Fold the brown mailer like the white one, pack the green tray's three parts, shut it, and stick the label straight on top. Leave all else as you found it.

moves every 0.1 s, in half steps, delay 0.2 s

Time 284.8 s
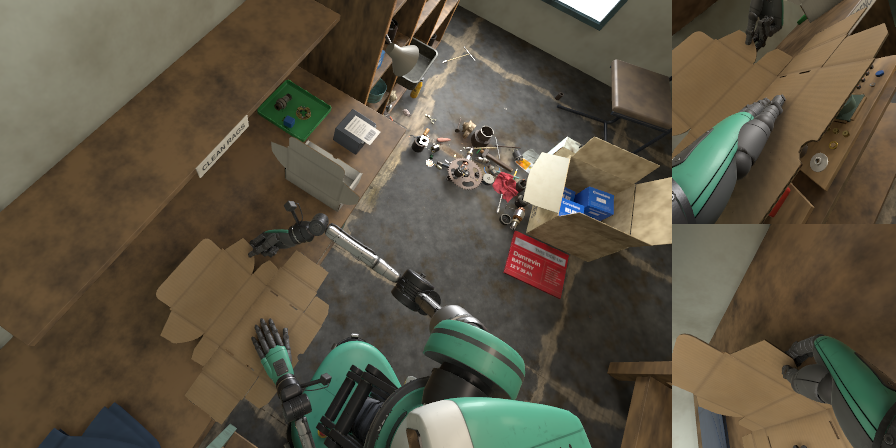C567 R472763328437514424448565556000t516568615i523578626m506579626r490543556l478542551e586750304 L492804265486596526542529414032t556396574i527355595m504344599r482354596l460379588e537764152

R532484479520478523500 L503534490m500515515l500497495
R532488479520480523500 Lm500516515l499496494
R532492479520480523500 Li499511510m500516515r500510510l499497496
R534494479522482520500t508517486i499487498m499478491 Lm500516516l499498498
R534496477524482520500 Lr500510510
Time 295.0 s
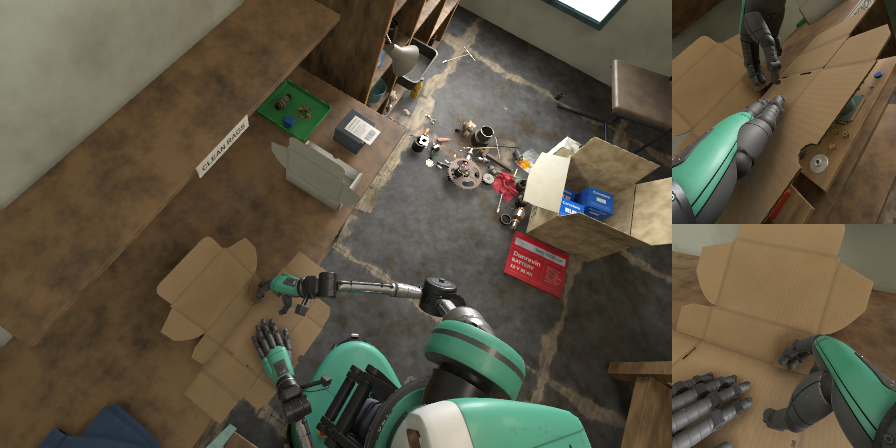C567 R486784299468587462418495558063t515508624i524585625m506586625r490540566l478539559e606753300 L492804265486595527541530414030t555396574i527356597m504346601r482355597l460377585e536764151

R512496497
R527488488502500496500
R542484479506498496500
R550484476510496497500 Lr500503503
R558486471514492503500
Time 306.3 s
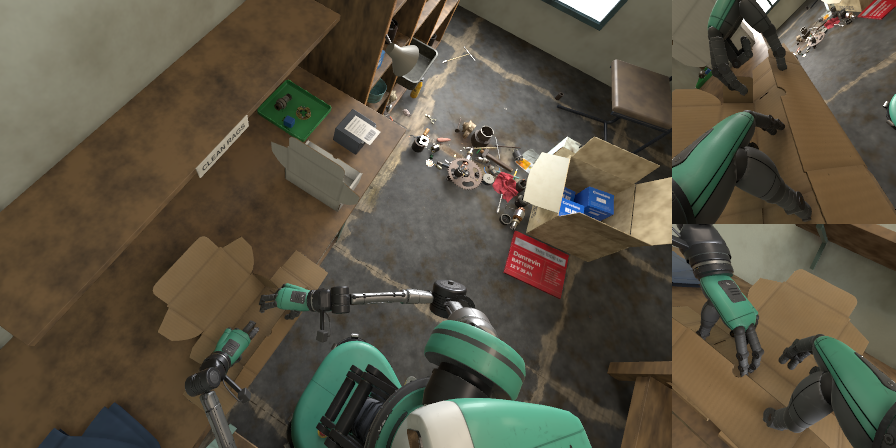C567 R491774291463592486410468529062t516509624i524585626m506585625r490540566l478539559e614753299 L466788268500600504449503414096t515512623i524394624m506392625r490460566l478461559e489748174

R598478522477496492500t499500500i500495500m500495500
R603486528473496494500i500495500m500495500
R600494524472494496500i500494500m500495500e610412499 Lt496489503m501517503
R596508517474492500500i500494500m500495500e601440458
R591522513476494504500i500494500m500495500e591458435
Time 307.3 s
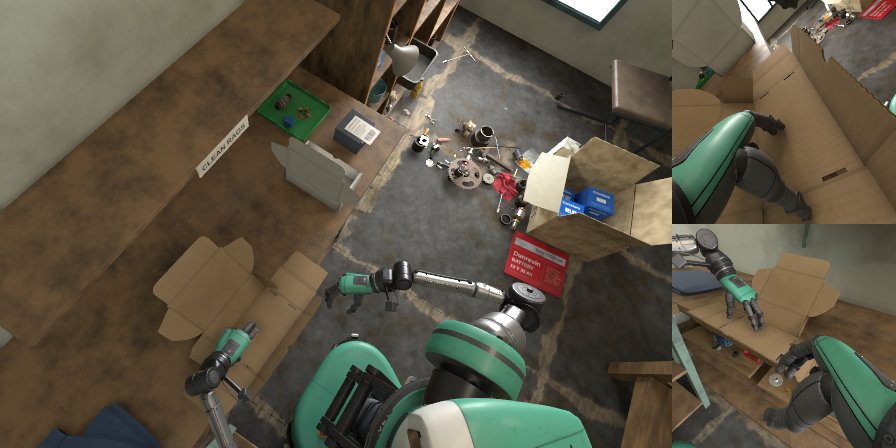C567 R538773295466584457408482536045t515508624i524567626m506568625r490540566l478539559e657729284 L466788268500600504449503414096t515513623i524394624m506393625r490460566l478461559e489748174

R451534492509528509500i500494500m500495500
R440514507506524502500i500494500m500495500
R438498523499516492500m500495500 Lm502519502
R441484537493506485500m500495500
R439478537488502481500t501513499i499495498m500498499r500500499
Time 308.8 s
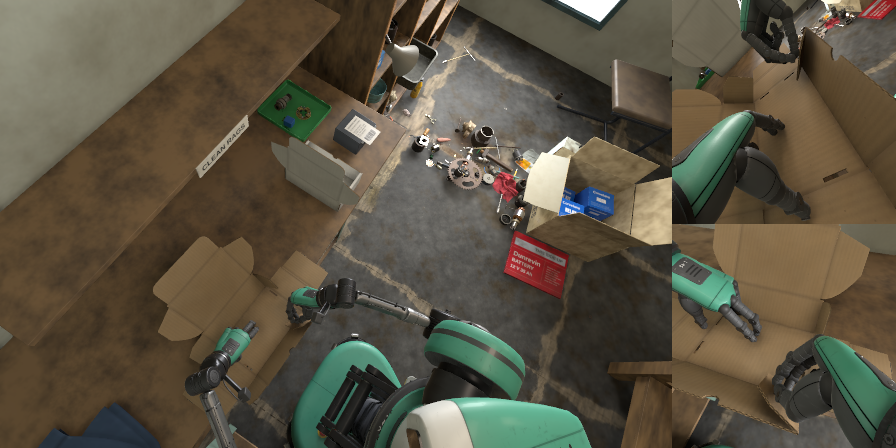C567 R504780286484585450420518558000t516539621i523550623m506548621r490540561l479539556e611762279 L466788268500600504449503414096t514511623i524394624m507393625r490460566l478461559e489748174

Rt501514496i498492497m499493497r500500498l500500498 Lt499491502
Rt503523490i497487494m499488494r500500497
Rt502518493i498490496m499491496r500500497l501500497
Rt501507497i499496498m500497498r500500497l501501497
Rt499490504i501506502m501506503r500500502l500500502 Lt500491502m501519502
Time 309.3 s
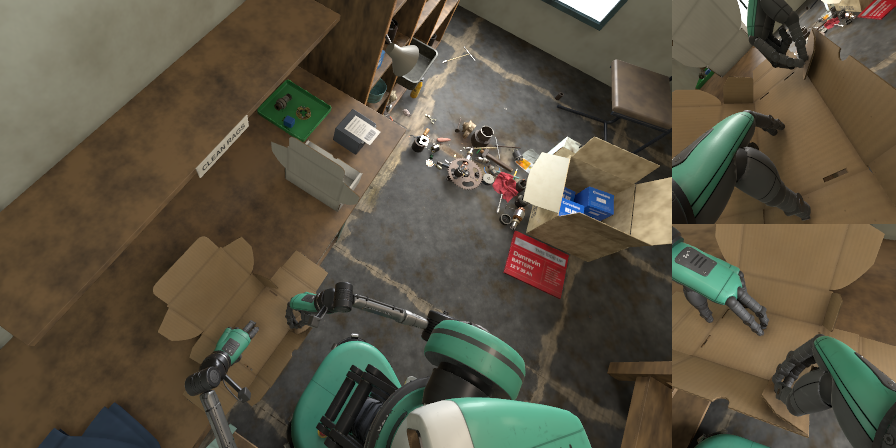C567 R505781283486585448421522557000t515544621i523552624m506551623r490540564l479539558e610763278 L466788268499600504449503414096t514511623i524394624m506393625r490460566l478461559e489748174

Rt499492504r500500502l500499503
R498504500t499493503
Rt500496501r500500502 Lt500491502
hold
Rt500498501i500499500
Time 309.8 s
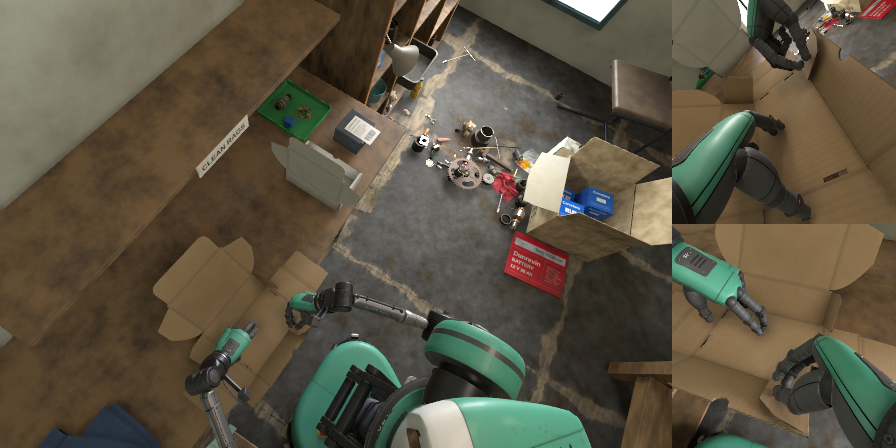C567 R505782283486585448421522557003t515538624i524557626m507556626r490540565l479539559e610763278 L466788268500600504449503414096t514512623i524394624m506394625r490460566l478461559e489748174

hold
Rt501499501 Lt501491502
hold
Rt501498501
hold
hold
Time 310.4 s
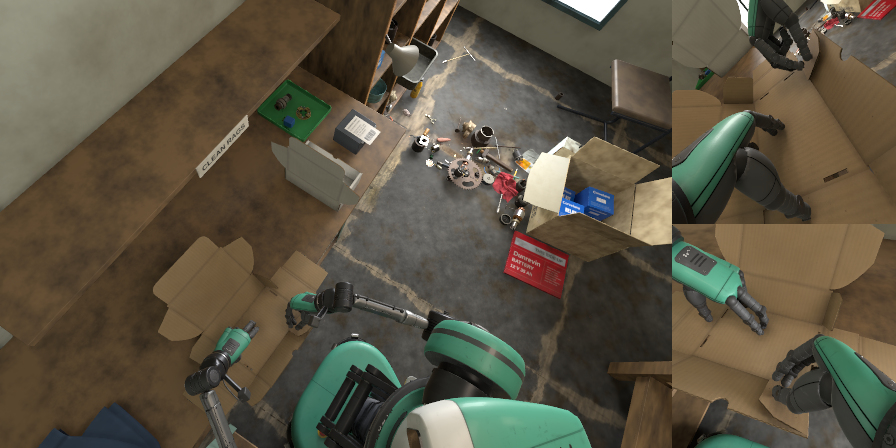C567 R505782283486585449421522557003t515538625i524556626m507556626r490540566l479539559e610763278 L466788268500600504449503414096t515512623i524394624m506394625r490460566l478461559e489748174

Rt500498500 Lt501492502m501518503
hold
hold
hold
Lt501493502
hold
hold
hold
Lt501494501
hold
hold
Lt501495501m501518502
hold
Lt501496501
Rt499499500
Lm500518502
hold
hold
hold
Lt502496501
hold
Lm501517502
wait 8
Rt499499501
hold
hold
Lm500516502
Rt499499500
hold
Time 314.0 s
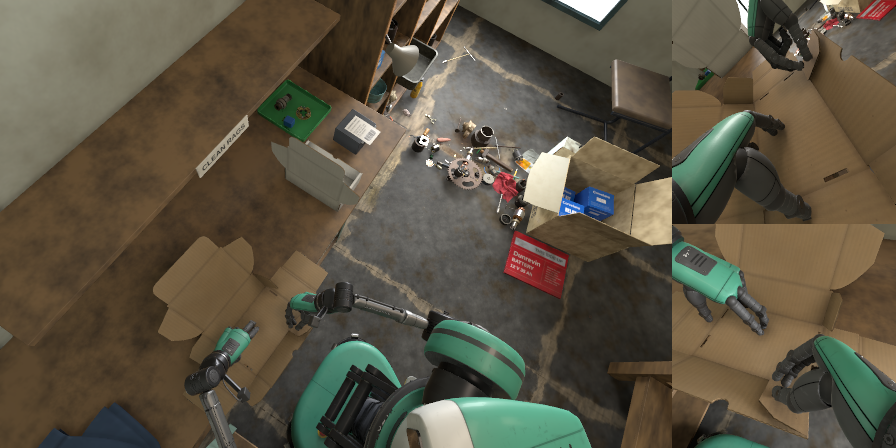C567 R505782283486585448421522557004t515538625i524556626m507556626r490540566l479539559e610763278 L466788268500600504448503415096t515512623i524394624m506394625r490460566l478461559e489748174

hold
hold
Rt499499500
Lt503496501m501516502
hold
hold
hold
hold
Rt499499500
hold
Rt499499500
Rt499499500
hold
Rt499500500
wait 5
Rt500499500 Lm500516503
hold
hold
Lt502496500
hold
Rt501499500
Lt503496501
Lt504496501
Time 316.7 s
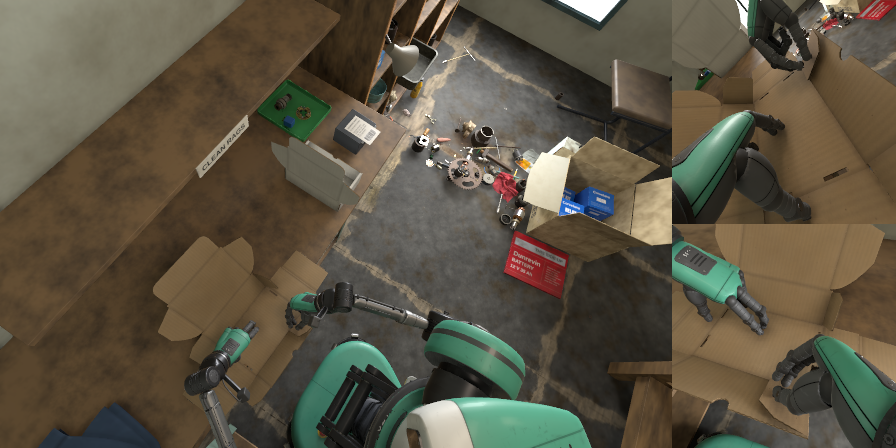C567 R505782283486585449421522557004t515537624i524556626m507556626r490540566l479539559e610763278 L466788268500600504448503415096t515512622i524394624m506393625r490460566l478461559e489748174

Lt503496501
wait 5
R483464515509498507500t500498501i500502500m500502500
R474426530520498519500t500491501i500507500m500508500
R491410535520498525500t500486500i500513500m500513500
R519418535514500527500t500484500i500516500m500516500
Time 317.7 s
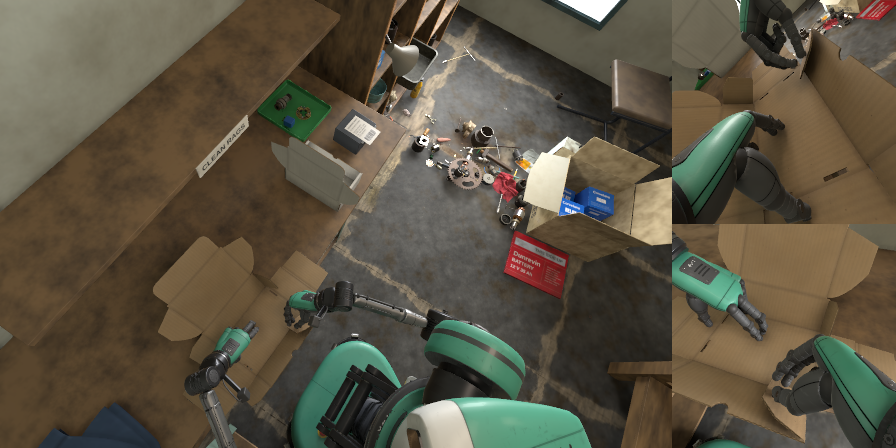C567 R502774286481587454419513558009t515535625i524558626m507559626r490540566l479539559e608762280 L466788268500600504448503415096t515512622i524394624m506393625r490460566l478461559e489748174

R548446546508500521500t500483500i500517500m500517500
R569478563503500514500t500483500i500518500m500517500
R578498572503500512500t500487500i500513500m500513500
R578506574503500510500e580474476 Lm501517502
R576518570503500508500
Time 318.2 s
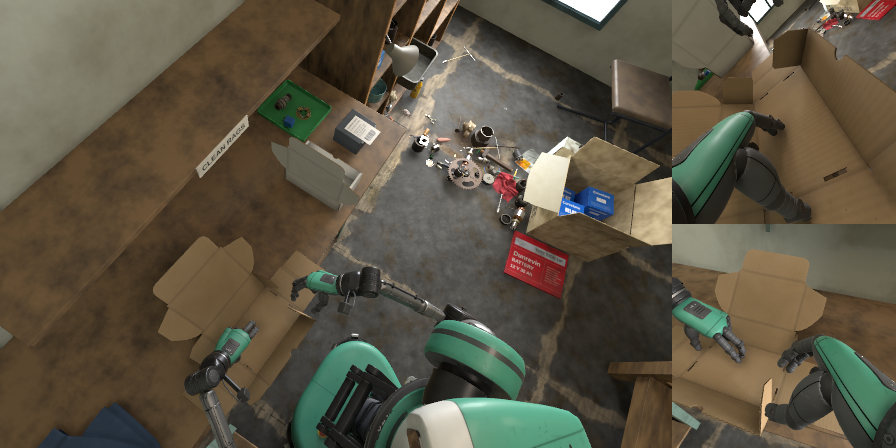C567 R515762300466586461419494558060t515509625i524585626m507584626r490540566l479539559e625758281 L466788268500600504448503415096t515512622i524394624m506393625r490460566l478461559e489748174

R573532566505500508500
R569550561506500506500
R567562557506502504500
R562568553506502502500
R556570548506500502500
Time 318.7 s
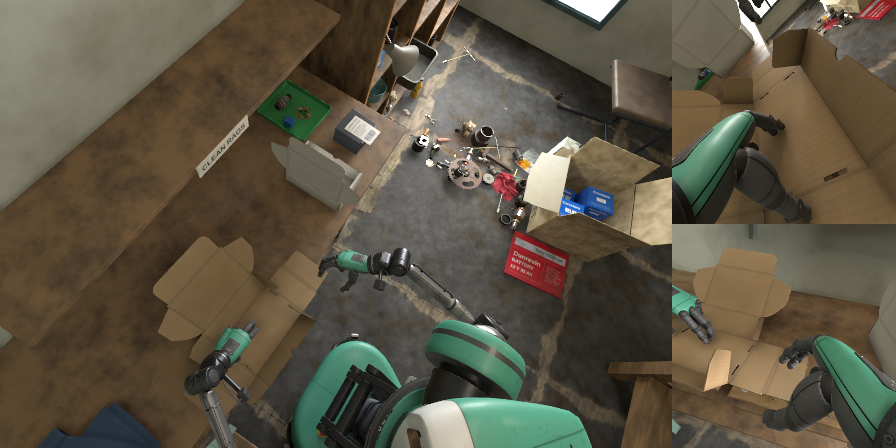C567 R533769315460585464419486557066t515506625i524587626m507587626r490540566l479539559e638752274 L466788268499600504448503415096t515513622i524394624m506394625r490460566l478461559e489747174

R537576537504500502500
R516582523498500504500
R497580508492498507500
R484574497489498507500e469524494
R475560486481496512500
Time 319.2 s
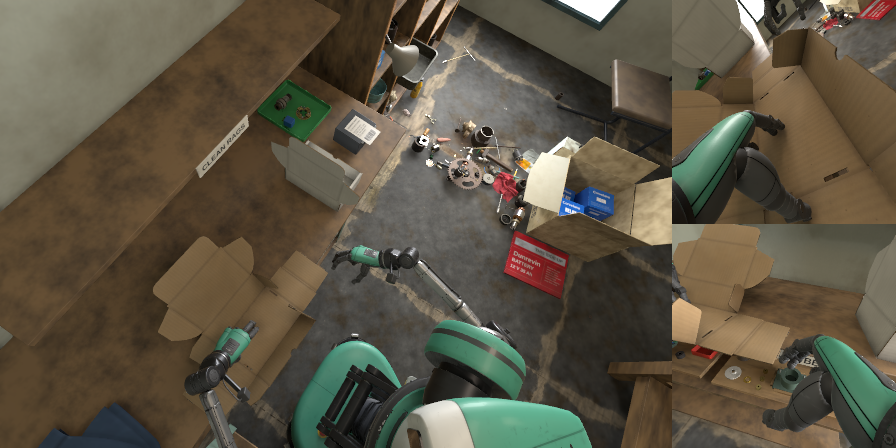C567 R544789325457584466420482557066t515506625i524587626m507587626r490540566l479539559e642751268 L466788268499600504448503415096t515513622i524394624m506394625r490460566l478461559e489747174

R470540476475494516500
R468510472475494518500 Lm500516502
R472482472479496516500
R478450478487498509500
R482426481
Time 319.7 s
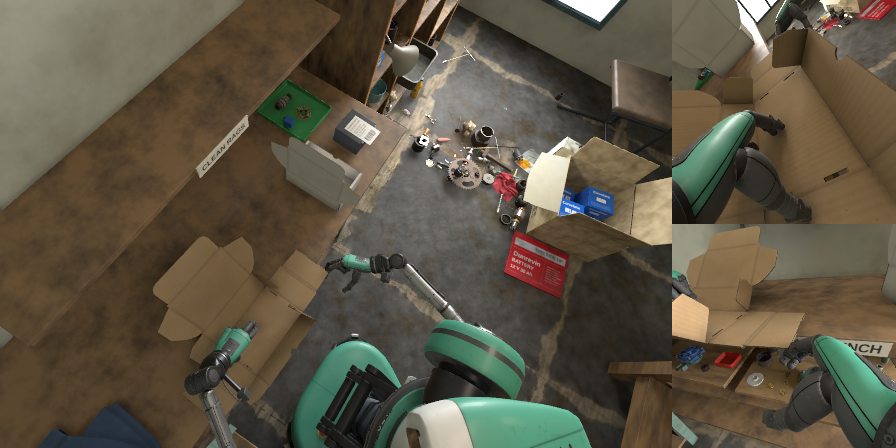C567 R537798319449569449420482557066t515506625i524587626m507587626r490540566l479539559e634756268 L466788268499600504448503415096t515513622i524394624m506394625r490460566l478461559e489748174

R480416477
R475420468
R466434456
R460454445i500501500
R453480437i500501500 Lm501516503
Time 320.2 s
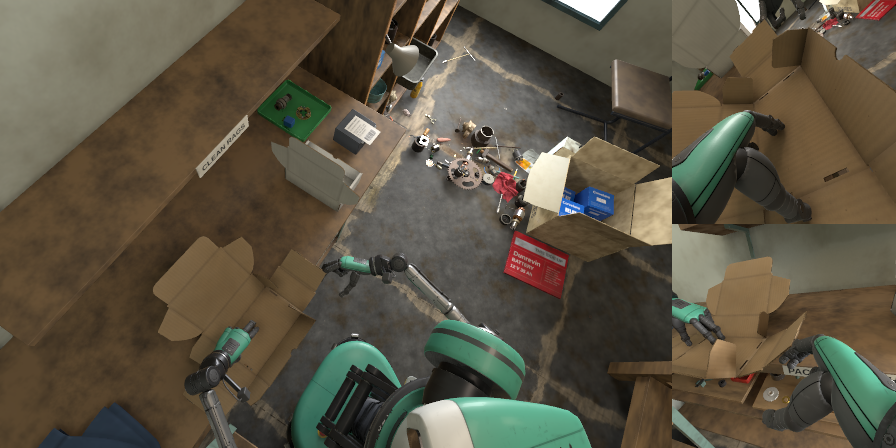C567 R531778310447566447420482557066t515506625i524587626m507587626r490540566l479539559e637754267 L466788268499600503448503415096t515513622i524394624m506394625r490460566l478461559e489748174

R448504432i500501499
R449514434
R457514443
R494518478i501500500
R535524513 Lt503496501
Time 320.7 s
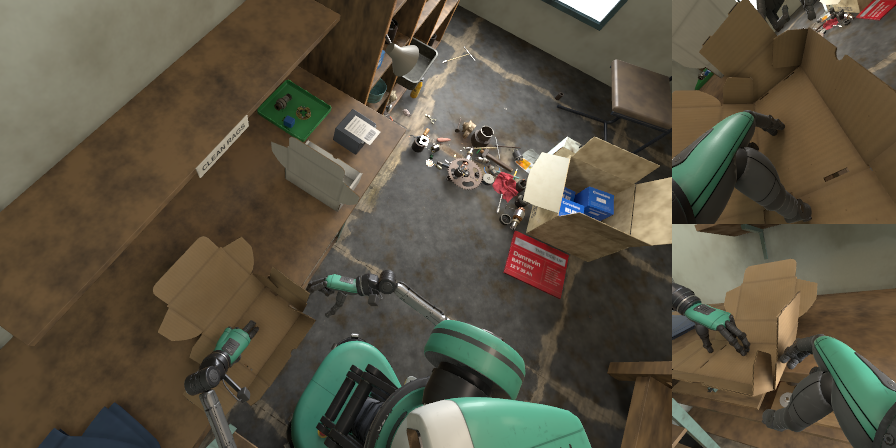C567 R520776295447566446420482557066t515506625i524588625m507587626r490540566l479539559e635756262 L466788268499600504448503415096t515513622i524394624m506394625r490460566l478461559e489748174

R566514521
R573500508i500498501e546466472 Lm500516503
R546496500 Lt503496501
R514498499
hold
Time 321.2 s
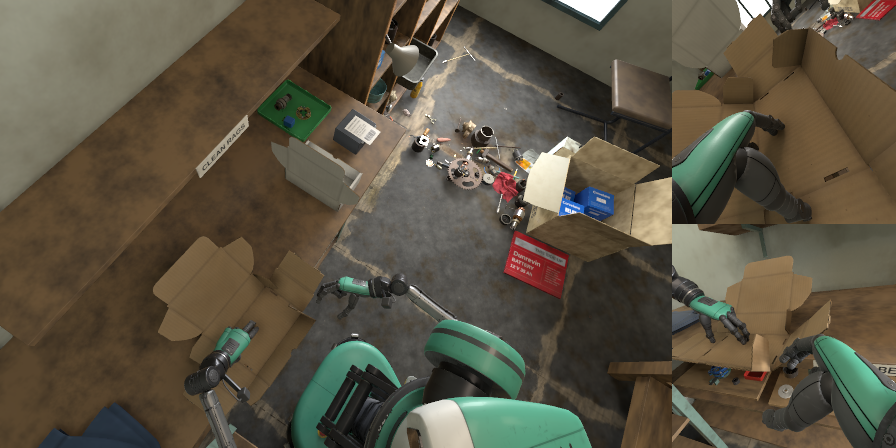C567 R533779295447566446420482557066t515506625i524587626m507587626r490540566l479539559e643750256 L466788268499600504448503415096t515512622i524394624m506393625r490460566l478461559e489748174

hold
Lm500516502
hold
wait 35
R494476502511490493500t500495500i500506500m500506500
R488450501523482486500t500489500i500511500m500511500 Lm501515502
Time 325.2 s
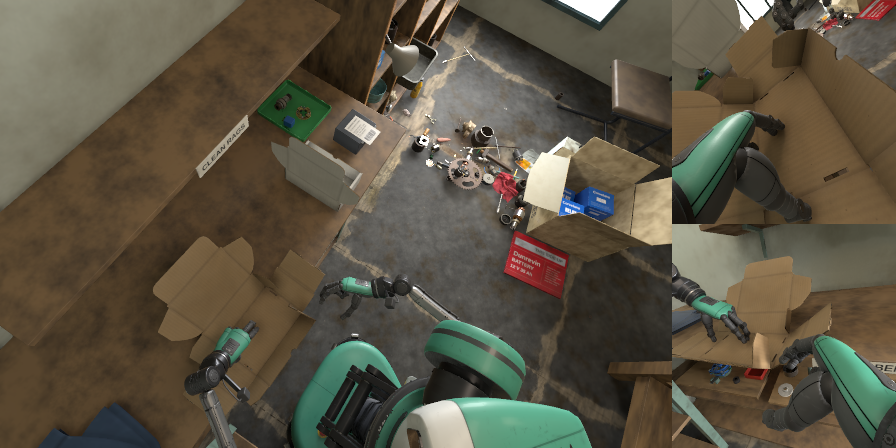C567 R533779295447566446420482557066t515506625i524587626m507587626r490540566l479539559e643750256 L466788268500600504448503415096t515513622i524394624m506394625r490460566l478461559e489748174

R479444494529480486500t500485499i500514500m500515500
R471456484529482492500t500487498m500513499
R457472467530486502500i500507498
R444486454533490509500i500503499 Lm500515502
R438496447533492515500t500499500
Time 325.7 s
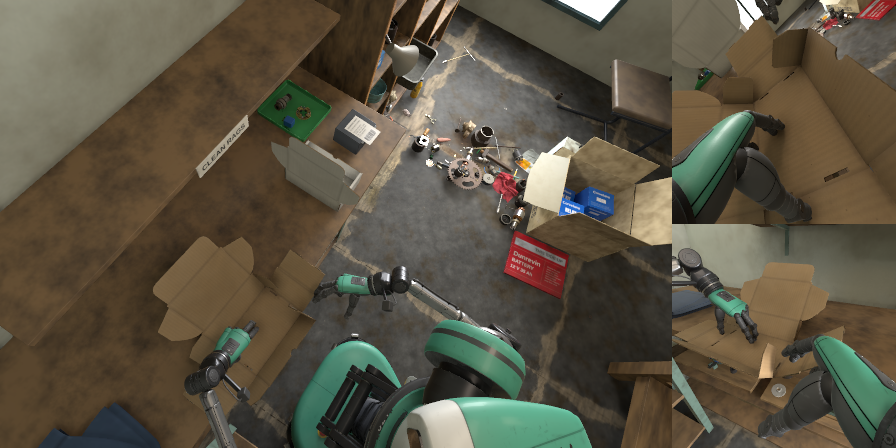C567 R530769294460579454412480542096t515491624i524602626m507603626r490540566l479539559e644750267 L466788268499600504448503415096t515513622i524394624m507394625r490460566l478461559e489747174

R436504447533494517500
R440520449533498517500
R444532454533502515500
R444534478525504514500 Lm500515503
R440522503517504511500
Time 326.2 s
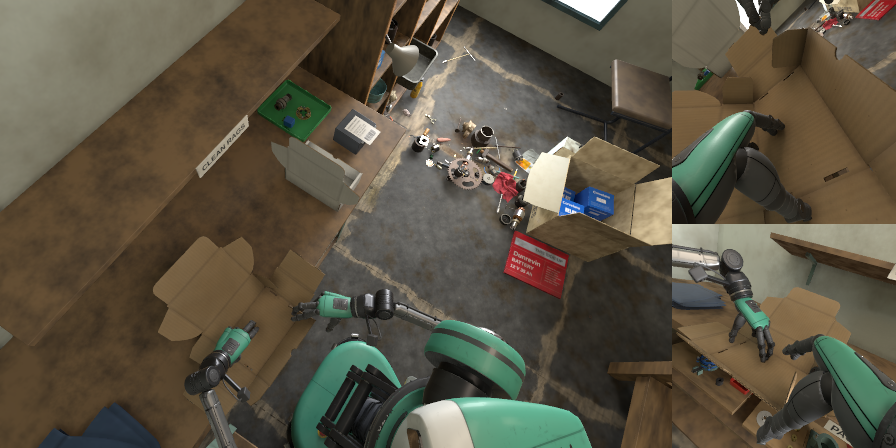C567 R515769282452585477413458526096t515488623i524604625m507606625r490540566l479539559e637754263 L466788268499600503448503415096t515513622i524394624m506394625r490460566l478461559e489747174

R442498523506502500500
R444474532499500488500e425532540
R447472534495500484500e422526552
R452486530495500482500
R465500515496504476500e434514529
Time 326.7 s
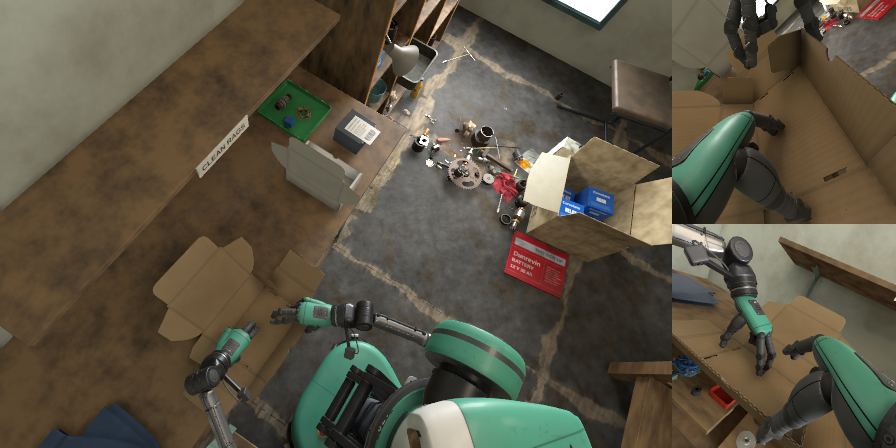C567 R500771283449585489415452522096t515488623i524604625m507606625r490540566l479539559e624761262 L466788268499600504448503415096t515512622i524394624m506393625r490460566l478461559e489748174

R476512500495506468500e443508535
R482518495495508464500t500502501e440504531
R482520495495508462500e439500537
R483522493495508462500t500503501e439496541
R488526495495508464500e444494530
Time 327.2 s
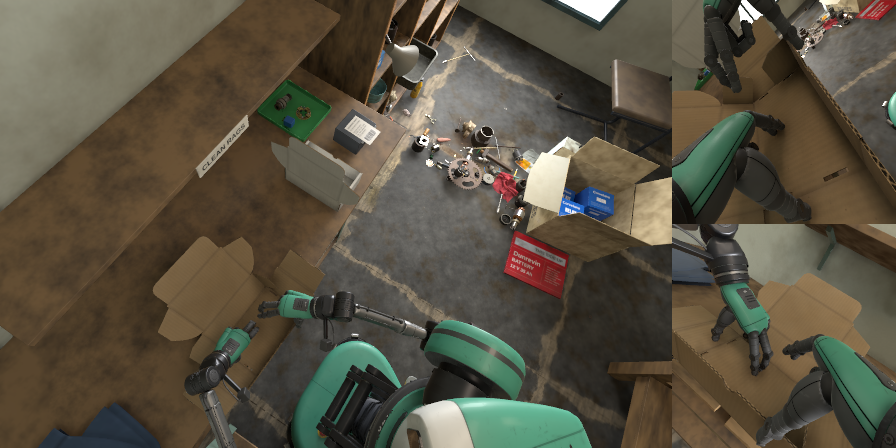C567 R493772286470594486407475527096t515487623i524604625m507606625r490540566l479539559e606764272 L466788268499600503448503415096t515512622i524394624m506393625r490460566l478461559e489748174

R495542492496506476500t500503501 Lm501516503
R503558490499504488500
R507558491t500504501
R504548496
R502540498
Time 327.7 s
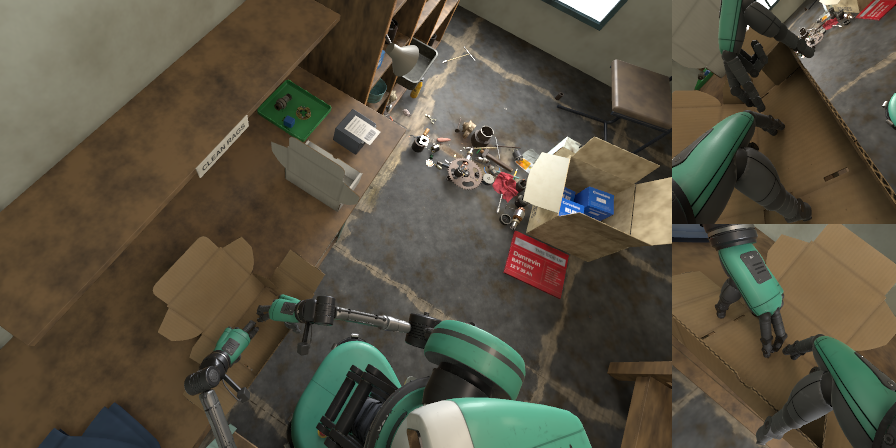C567 R493783283494599484406500534096t515488623i524604625m507606625r490540566l479539559e599764276 L466788268499600504448503415096t515512622i524394624m506393625r490460566l478461559e489748174

R500540500t499500500
R498524500
R500522500m499501501
Rt499500500m499500502
Rt500499500
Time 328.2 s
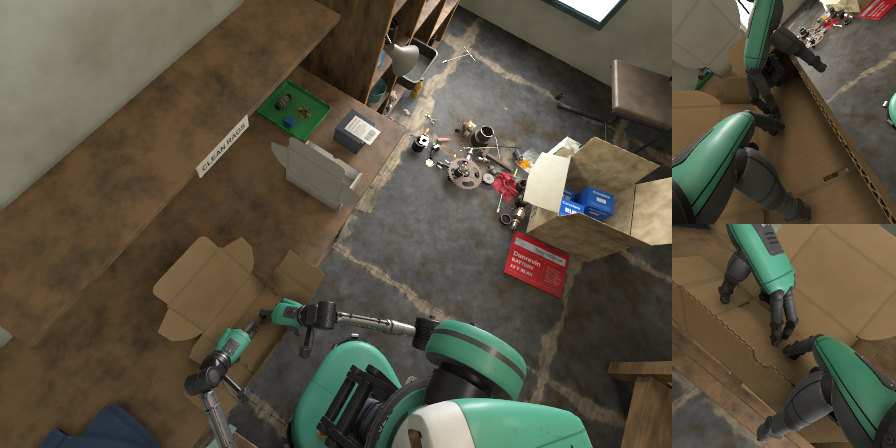C567 R494789283492599486406497534096t515490624i524604625m507606624r490540566l479539559e602764274 L466788268499600504448503414096t515512622i524394624m506393625r490460566l478461559e489747174

Rm498500503
R498520500495498492500
Lm501516502
hold
hold
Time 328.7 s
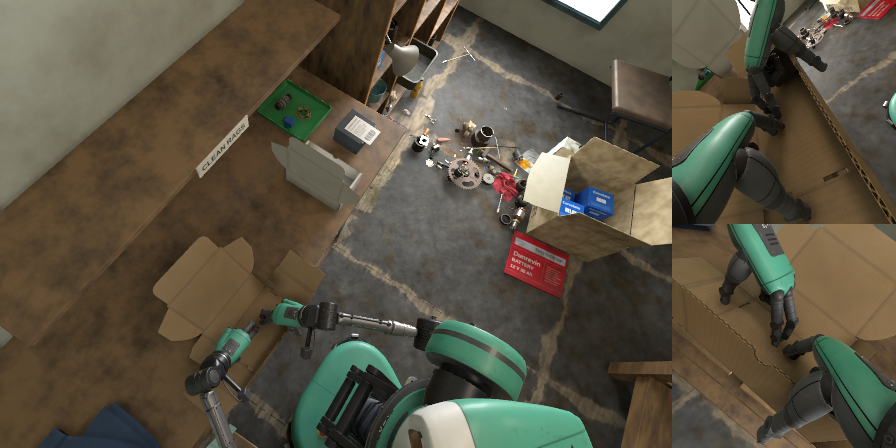C567 R494789283490599486406496534096t515489623i524604625m507605625r490540566l479539559e602764274 L466788268499600504448503414096t515512622i524394624m506393625r490460566l478461559e489748174

hold
hold
Lm502516502
hold
hold
Rm498501501
hold
hold
hold
hold
Rm499502501
hold
hold
hold
Rt500500499
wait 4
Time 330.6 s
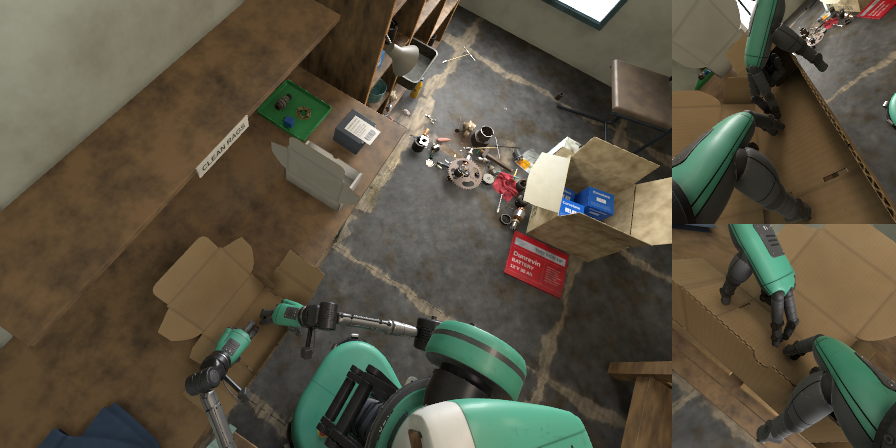C567 R494789282490598486406495534096t515489623i524604625m506605625r490540566l479539559e602764274 L466788268499600504448503414096t515512622i524394624m506393625r490460566l478461559e489748174

Rt500502501
Rt500503501
Rt500504501
Rt500504501
Rt500502500
Lm502517502
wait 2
Rt500501501
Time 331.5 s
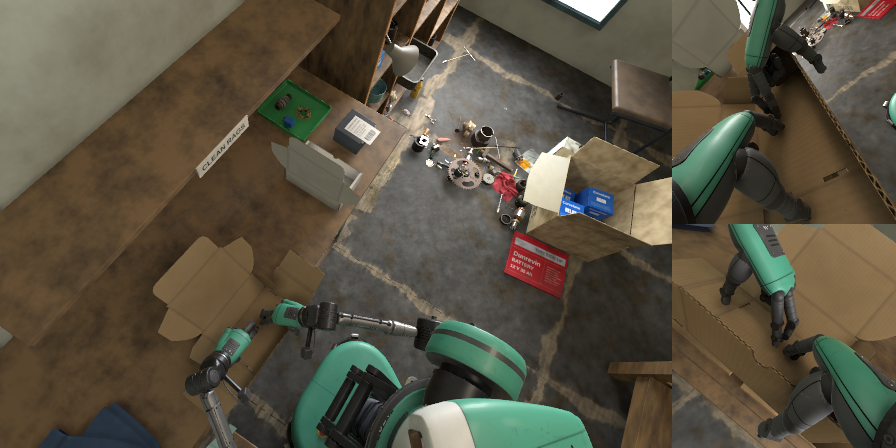C567 R494789282490599486406495534096t516493623i524604625m506605625r490540566l479539559e602764274 L466788268499600504448503414096t515512622i524394624m506393625r490460566l478461559e489748174

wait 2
Rt499500500
hold
R498522502 L499516492t501486503i500509501m501510501
R498524502 L499490492m500507500
R498526502 L500464494494496498500t500488502i500507501
Rm499503501 L498442500500490496500t500494500i500505500m500505500
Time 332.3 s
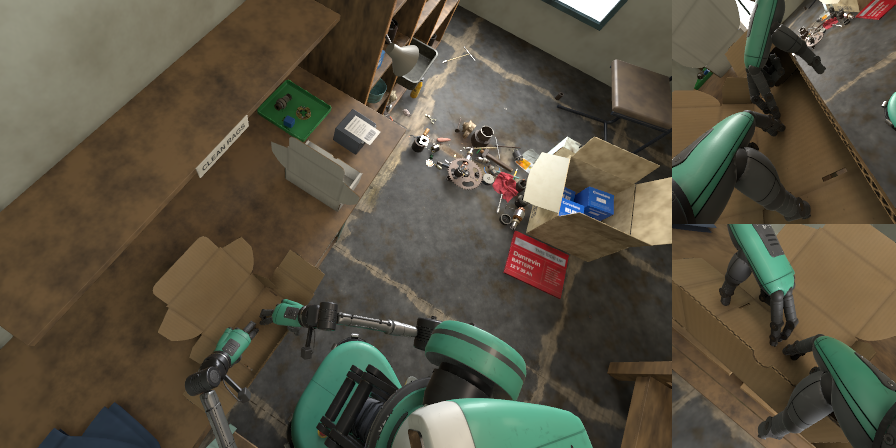C567 R494789283490598486406495534096t515493624i524604625m506605625r490540566l479539559e602764274 L467788267499600502448502414094t515507623i524400625m506397625r490460566l478461559e489748174

L502436498501482492500t500497500i500505500m500505500
L504440496503474490500t500497500i500504500m500505500
Rt500500499m499504501 L504444494505468488500t500496500i500505500m500505500e510510479
L503448492505466486500t500496500i500505500m500505500
L499456486505466486500t500496500i500505500m500505500
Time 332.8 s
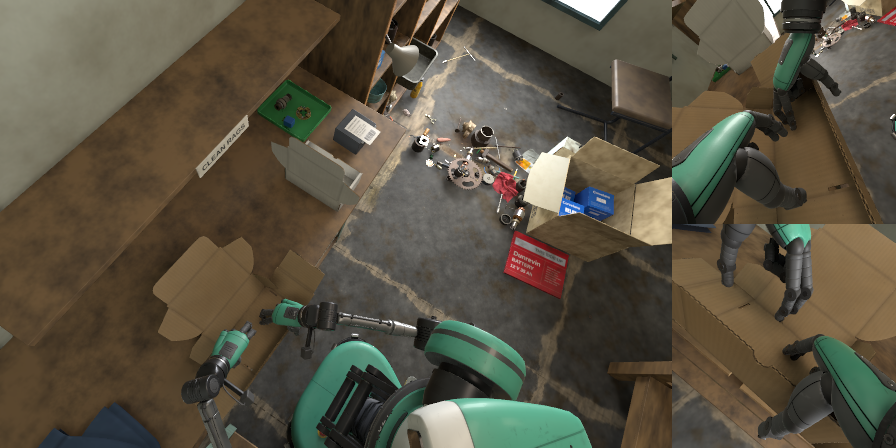C567 R494789283490598486406495534096t515493624i524604625m506605625r490540566l479539559e603764274 L468773266504600504462505407074t515496625i524408625m506406625r490460566l478461559e488747171

Rm499505500 L492466477507468487500t500496500i500505500m500505500
Rt500500501 L485480467507468485500t500496500i500505500m500505500
L476496456507468485500t500496500i500505500m500505500
L472508446509468485500t500496500i500505500m500505500
L467512440509468485500t500496500i500505500m500505500
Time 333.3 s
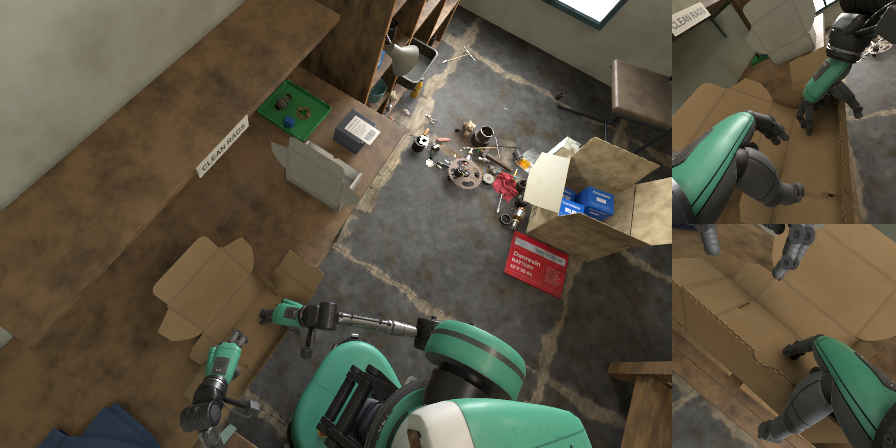C567 R494789283490599486406495534096t515492623i524604625m507605625r490540566l479539559e603764274 L467763259514598513494514401060t515490624i523416625m506414625r490460566l478461559e492750162

Rm498505501 L467514438507468483500t500496500i500505500m500505500
L467516440507468483500t500496500i500505500m500505500
L471518442509470485500t500496500i500505500m500505500
L478520444509468487500t500496500i500505500m500505500e553512454
Rm498506502 L492524446509468487500t500496500i500505500m500505500
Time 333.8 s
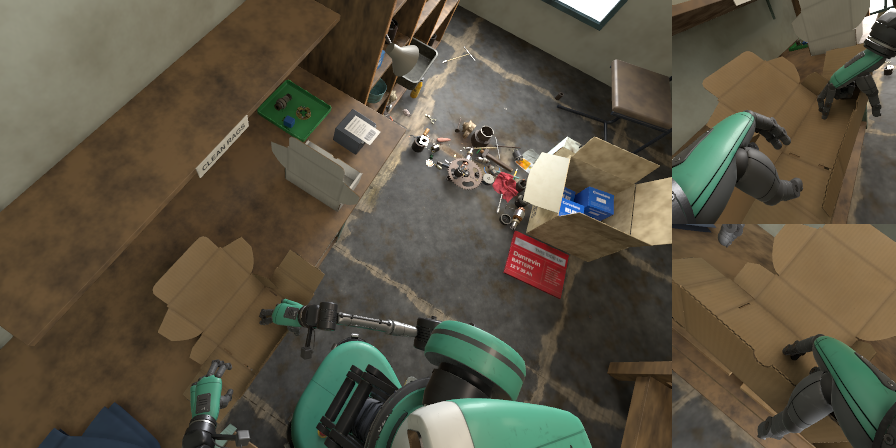C567 R494789283490598486406495534096t516493624i524604625m506605625r490540566l479539559e603764274 L459766242522594527528521406045t515484624i523425625m506423625r490460566l478461559e503753144

L506528451511468489500t500496500i500505500m500505500
L514530455513468491500t500496500i500505500m500505500
L522534454513468491500t500496500i500505500m500505500
L527534458511468491500t500495500i500505500m500505500
Rm499507500 L531532465511468491500t500495500i500505500m500505500
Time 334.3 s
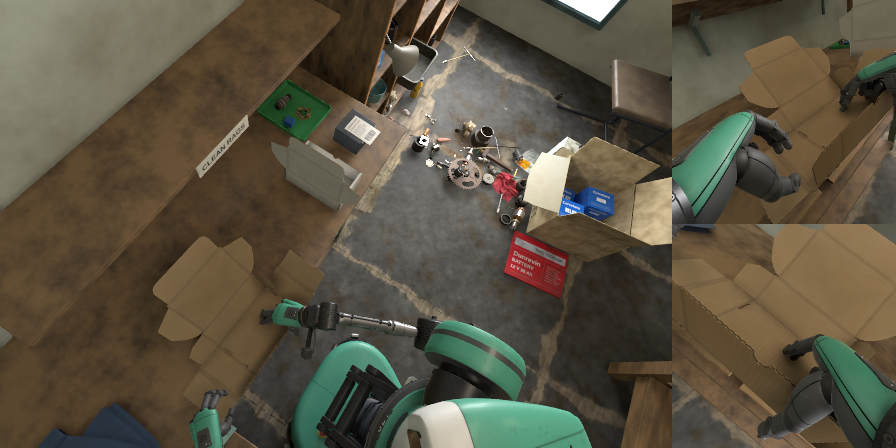C567 R494789283489598486406495534096t516493624i524604625m506605626r490540566l479539559e603764274 L461772230520588543554526420032t515478625i523432625m506430625r490460566l478461559e519755134

L545528482509468493500t500495500i500505500m500505500
L565522505506466496500t499495500i500505500m500505500e628498522
L560512517502472498500t499495500i500506500m500505500
Rm498505500 L529504514t500495500m500505500
Rm498504500 L504504506t500495500m500505500
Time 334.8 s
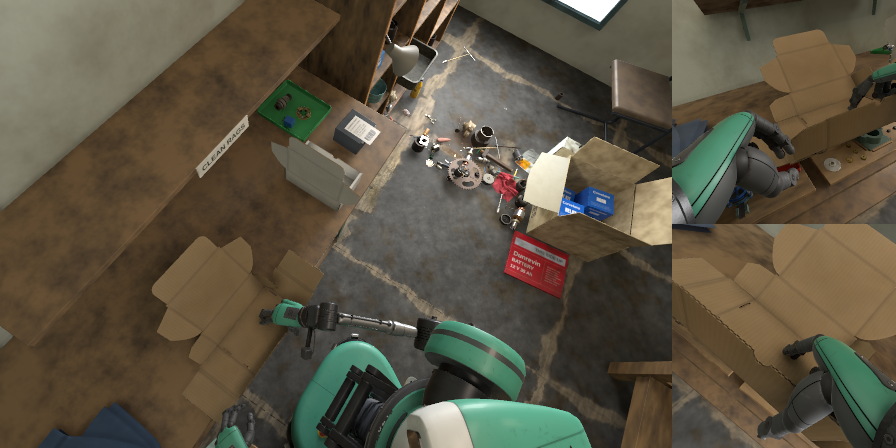C567 R494789283490599486406495534096t516493624i524604625m506607626r490540566l479539559e603764274 L474778225510583555577528443017t515471625i523440626m506438625r490460566l478461559e549755131

Rm498503500 Lt500495500m500504500
Lt500494498i500503499m500503499
Rm498502501 Lt502481492i498510496m499509495r500499498l501500498
Rm498502501 Lt500499500i500499500m501500500r500499500l501500500
L494504504i501497501m500498501l500500501
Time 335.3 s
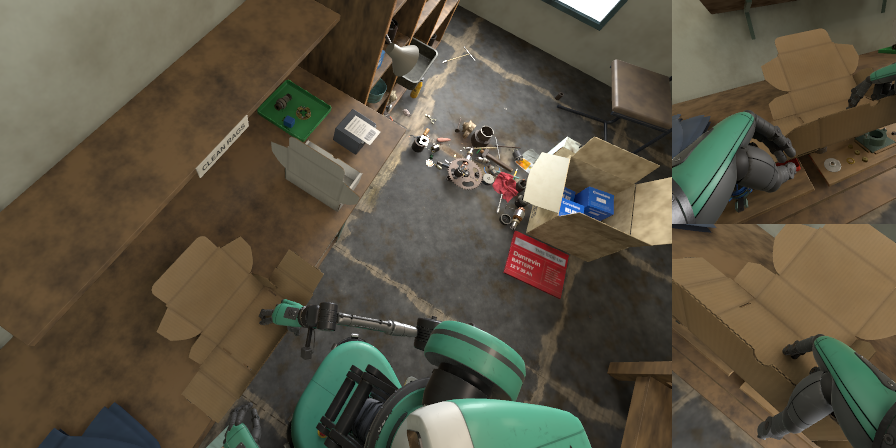C567 R494789283490598486406495534096t516492624i524604625m506608625r490540566l479539559e603764274 L476779226508583555579528445002t515462623i523445625m506444625r490460566l478461559e556755134

Rm498501501 L492504505r500500501l500500501
L494502504t500502501
hold
Rm498500502
hold
Rm498499502
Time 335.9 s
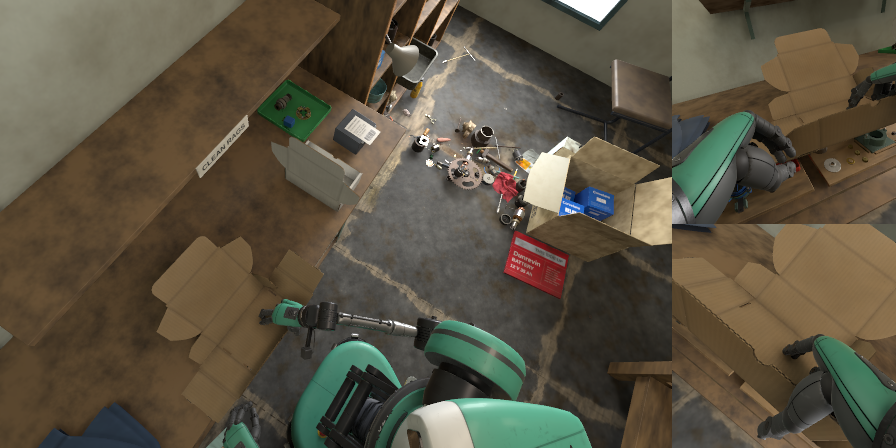C567 R494789283489598486406495534096t516492624i524604625m506607625r490540566l479539559e603764274 L476779226509583555579528445003t515463624i524445625m506444625r490460566l479461560e556755134

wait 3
Rm498499502 L503500532500500502500e497508514
Rm498498502 L505500558e482516522
L478502558496500494500e451528534
L449504544491500485500
Rm498497502 L439504547486500479500
L452506558484500477500m501498501
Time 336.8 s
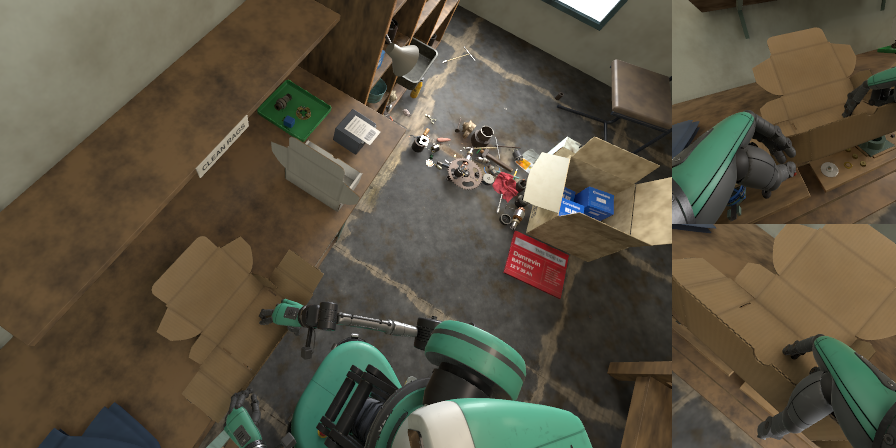C567 R494789283489598486406495534096t516492624i524604625m506607625r490540566l479539559e603764274 L474779236510584553579525444003t515463624i524445625m506445625r490460566l479461560e551759139

Rt500499500 L475506568484500477500e416514557
Rt500497500 L496510573484498477500i500497501e428506550
Rt500496500m498497502 L513514567482498477500e442502549
L529514560482500475500i500496501e449498542
Rt500499500 L538510543484500475500e464498531
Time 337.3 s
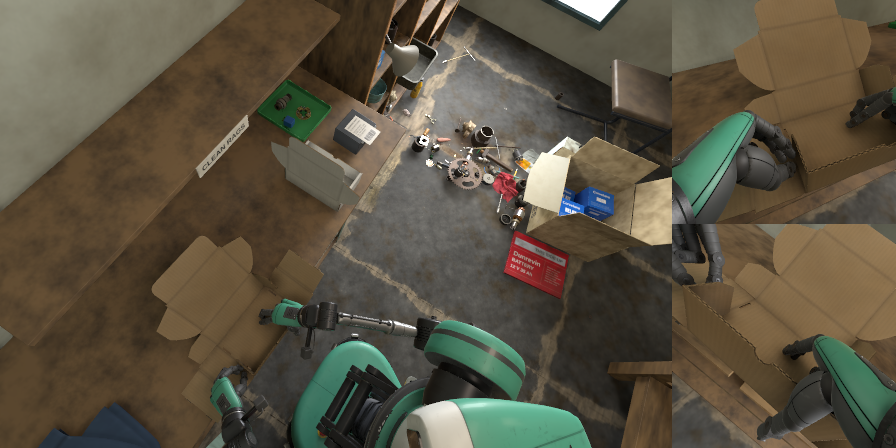C567 R493789283489598486406494534096t515489623i524604625m506606625r490540566l479539559e603764274 L469781252530587539582498443004t515463624i523445625m507443625r490460566l479461560e526764157

L538506527486500479500i501500500
Rt499501500 L527502516i500501500
Rm498496502 L511502507498500496500t502503501
hold
Lt502505502
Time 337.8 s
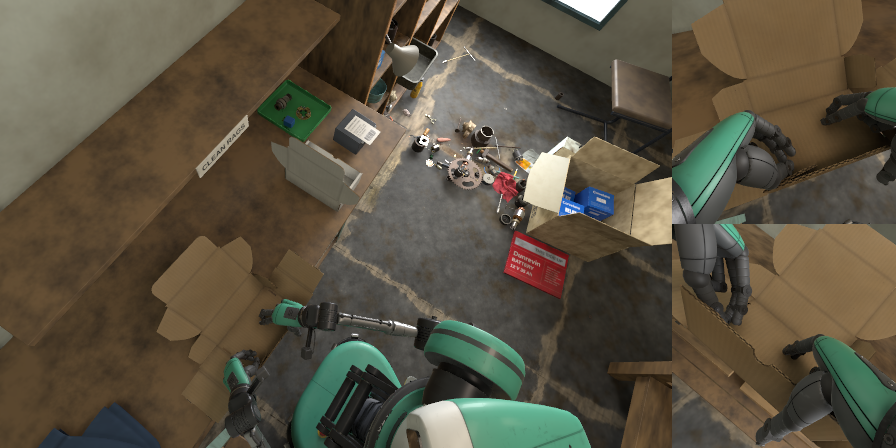C567 R494789283489598486406494534096t515487623i524604625m506607625r490540566l479539559e603764274 L476782258542585531581481444001t514459624i524443626m507443625r490460566l479461560e521764163

Rt499502501m498495502 Lt502505501
Lt502505501
Rt499503501m499494502 L500494500500500502500t502505501
L500456498505500512500
Rt500504501 L492418495512500521500t501507502
Rm498494502 L465414483516500519500
Rm498494502 L436436471517500513500t499503500
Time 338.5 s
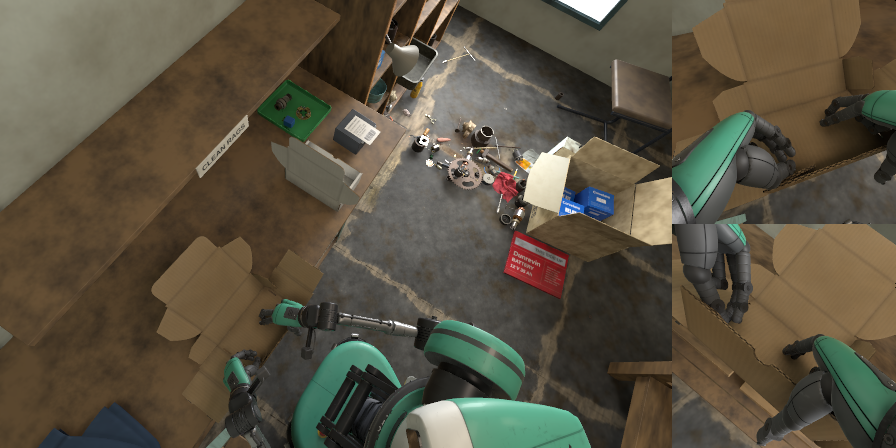C567 R493789283489598486406494534096t514488623i524604625m507607625r490540566l479539559e603764274 L476776258538586533581486443004t516463625i523444626m507443625r490460566l479461560e520764162

L411468463517500507500t499498499
Rt500500499m498493502 L397496462514500503500t499496499
L389512465512500501500
L389518469512498499500
Rt501502501m498493503 L394532480508490499500
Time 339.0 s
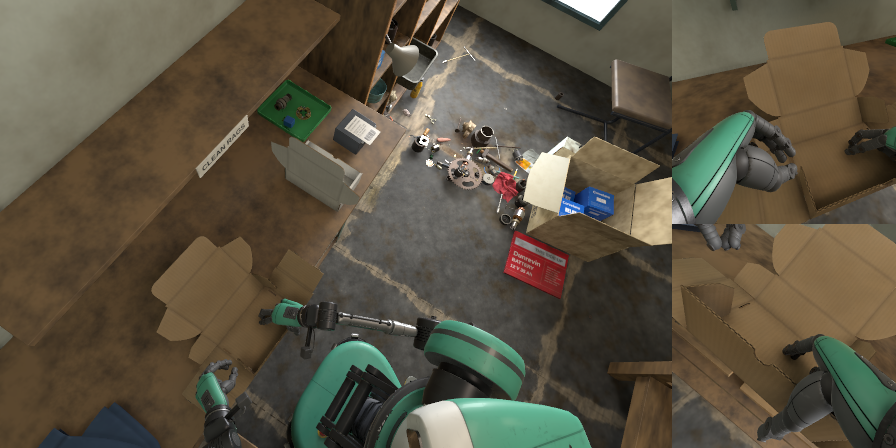C567 R493789283489598486406495534096t515491623i524604625m507606625r490540566l479539559e603764274 L459764251531584544582500443006t516465625i523444626m507443625r490460566l479461560e514762158

Rt501503501 L402548498504480500500
L415560515502478502500
L432568527500480502500
Rt499500500 L451572540500486500500
L472570548500490500500
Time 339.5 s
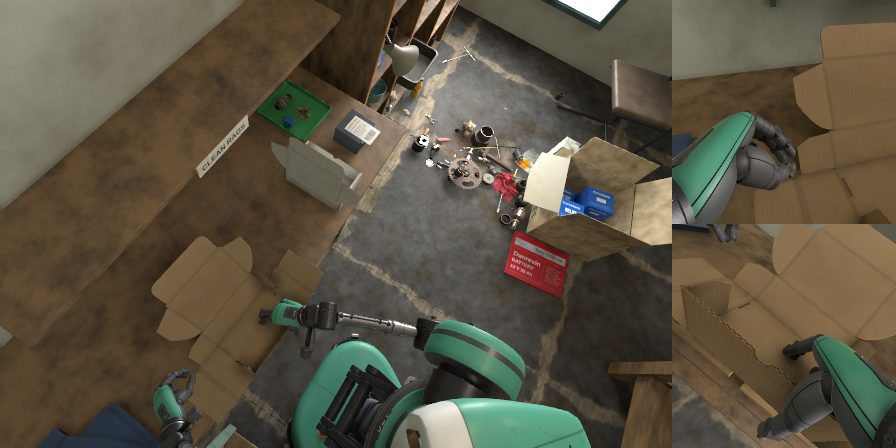C567 R493789283489598486406495534096t516493624i524604625m506606625r490540566l479539559e603764274 L433773248526581553587504451004t516463625i523444626m507443625r490460566l479461560e506759162

L501546560506490494500e502500530
L527518562511490489500e505502510
L541490539509498493500e503502482
L545474509504508498500e505502465
L558466495498516502500
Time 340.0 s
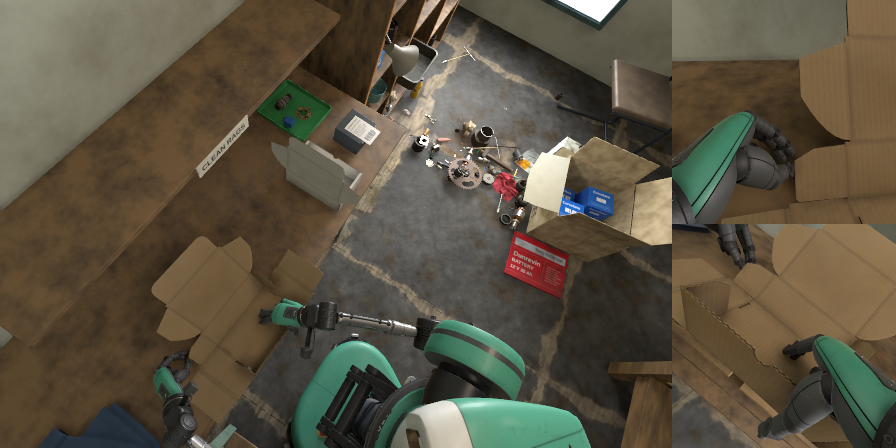C567 R493789283489598486406494534096t516493624i524604625m506606625r490540566l479539559e603764274 L428786261524577559592501461004t514462624i523444626m507443625r490460566l479461560e505758170

L566466497493522509500t504504501
L571474510491524511500t503504501
L568484525491520511500
L561502541491512511500
L552516554493506513500t500501500
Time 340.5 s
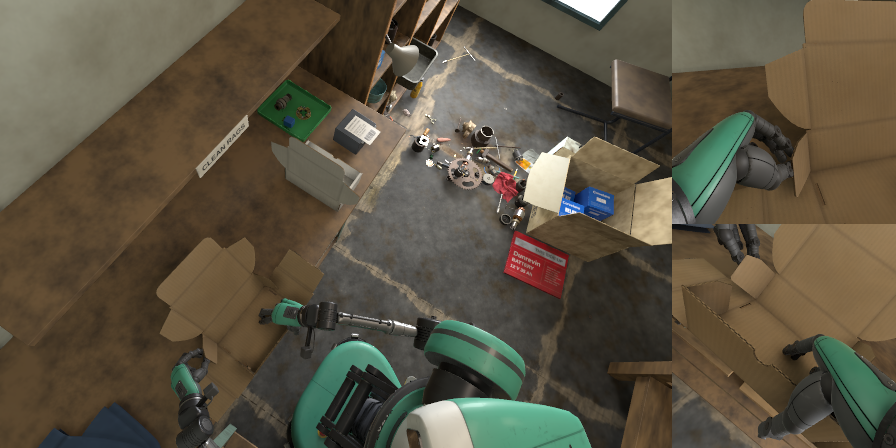C567 R493789283489598486406494534096t515493624i524604625m506606625r490540566l479539559e603764274 L443778261528580554586505448004t515462624i523444626m507443625r490460566l479461560e507759162

Rm500493503 L535524557493502513500t499499500i500501500
L516524553493500509500i501500500
Rm500492503 L505516532496500504500t499499500
Rm499492502 L499508512
Rt501500500m499492502 L496504502i500499500m499500500
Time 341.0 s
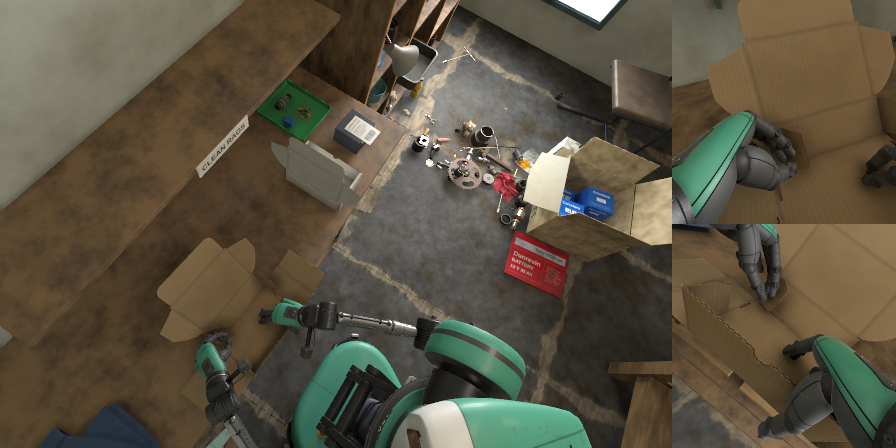C567 R493789283489598487406494534096t515493624i524604625m506606625r490540566l479539559e603764274 L455781272522586546582509443004t516463625i523445625m507444625r490460566l479461560e510761168

hold
hold
hold
Rt499500500
L496504500
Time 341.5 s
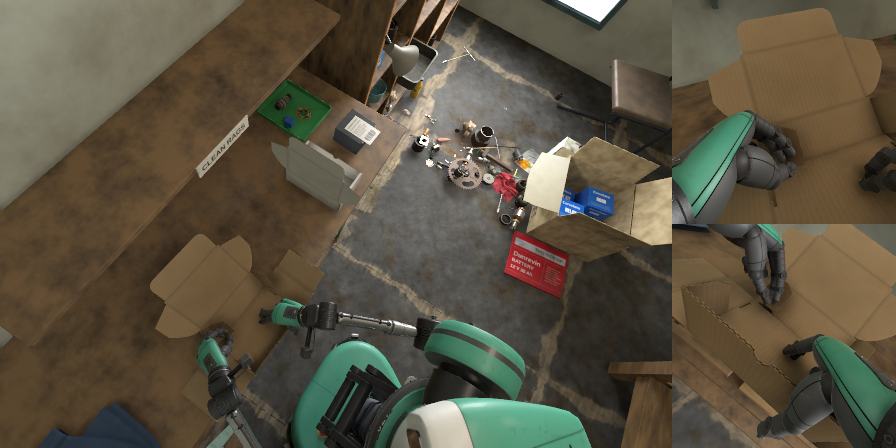C567 R493789283489598486406494534096t516493624i524604625m506606625r490540566l479539559e603764274 L455782274522586546582510443004t515463625i524445625m506443625r490460566l479461560e511761169

Li500498501
hold
L498502500
hold
hold
hold
